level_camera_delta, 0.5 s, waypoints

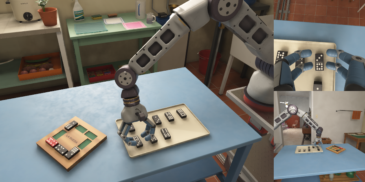R 4 615 546, 17 92 -35, -91 0 -42, 34, tips 18 -25 130, 18 25 130, -18 24 130, -18 -25 130. Base. Camera 644, 0 57 82, 100 1 0

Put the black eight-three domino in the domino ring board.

R500509501500500500496t500505500i500497500m500497500r500503500
